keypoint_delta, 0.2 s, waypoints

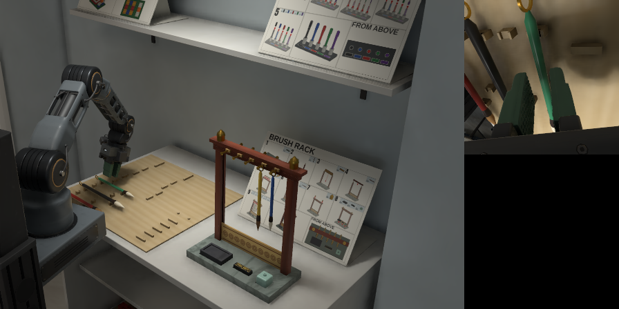R -418 927 1762, -23 94 -25, 62 34 70, 19. Base. Camera 986, 1 43 90, 100 -2 0

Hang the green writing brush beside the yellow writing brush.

R497510498501500499501500499 B500500500
